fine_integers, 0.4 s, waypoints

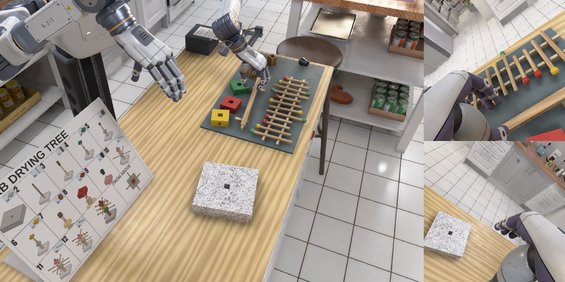R 679 -205 387, 0 0 -100, 95 31 0, 96, tips 15 -12 123, 21 106 124, 4 106 125, -13 107 122, -28 104 102. L 605 258 102, 0 1 -100, -89 -45 -1, 31, tips 15 -24 125, 24 -70 125, 7 -70 125, -10 -40 66, -22 -39 59. Base. Camera 1229 -622 882, -48 52 -70, 73 68 1
67877,-20525,38736,-18377,-25445,15,9600,1498,-1206,12306,2109,10568,12423,396,10636,12531,-1254,10673,12161,-2815,10439,10221,60540,25835,10167,-26700,16432,1,3109,1511,-2366,12491,2381,-6962,12517,675,-6987,12481,-998,-4032,6644,-2153,-3907,5928,0,0,0

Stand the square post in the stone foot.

67880,-20538,38727,-18377,-25444,15,9600,1492,-1201,12307,2112,10562,12425,393,10631,12533,-1256,10666,12164,-2815,10434,10224,60708,25661,5135,-26791,16309,-140,3113,1520,-2367,12495,2380,-6981,12521,679,-7005,12487,-1001,-4039,6662,-2133,-3905,5913,2,3,-1
